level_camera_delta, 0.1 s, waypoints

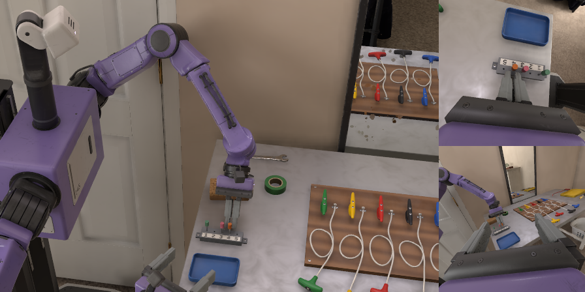R -53 1132 973, 58 7 81, 82 1 -58, 94. L 41 1330 1293, -10 80 -59, -99 -1 16, 8. Camera 2211, 1 64 77, 100 -1 0

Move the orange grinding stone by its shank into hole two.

R500500500 L499504494500499500501
